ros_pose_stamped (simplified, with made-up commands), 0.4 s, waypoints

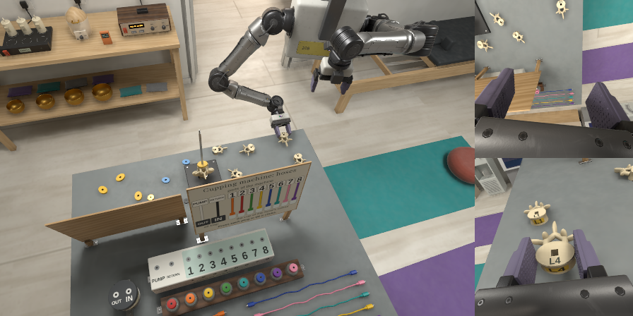R 337 -112 62, 92 30 -25, 31 -95 0, 48. L 515 -56 560, 0 0 -100, 0 100 0, 94. Base. Camera 1289 -362 1258, -54 1 -84, -6 100 5
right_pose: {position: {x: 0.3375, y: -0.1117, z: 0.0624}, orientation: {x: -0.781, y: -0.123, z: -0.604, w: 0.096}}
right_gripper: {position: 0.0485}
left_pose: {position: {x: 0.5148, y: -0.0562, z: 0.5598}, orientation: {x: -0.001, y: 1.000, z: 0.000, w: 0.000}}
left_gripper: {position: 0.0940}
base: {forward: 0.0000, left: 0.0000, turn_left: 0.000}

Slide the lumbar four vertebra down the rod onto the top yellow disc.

right_pose: {position: {x: 0.3569, y: -0.1495, z: 0.1447}, orientation: {x: -0.781, y: -0.123, z: -0.605, w: 0.096}}
right_gripper: {position: 0.0370}
left_pose: {position: {x: 0.5149, y: -0.0563, z: 0.5598}, orientation: {x: -0.001, y: 1.000, z: 0.000, w: 0.000}}
base: {forward: 0.0001, left: 0.0001, turn_left: 0.000}
